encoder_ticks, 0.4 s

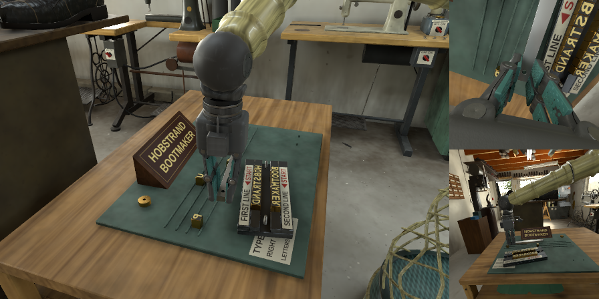R joints 104 -3 68 81 -72 -71 -15, 705 282 82, 0 1 -100, -100 -5 0, 18. Torso joints 499. Base. Camera 585 728 432, 22 -84 -50, -97 -25 0
3233,2014,2826,2969,1232,1245,1879,18,499,0,0,2048

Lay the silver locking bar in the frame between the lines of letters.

3253,1999,2828,3068,1224,1264,1940,0,499,0,0,2048
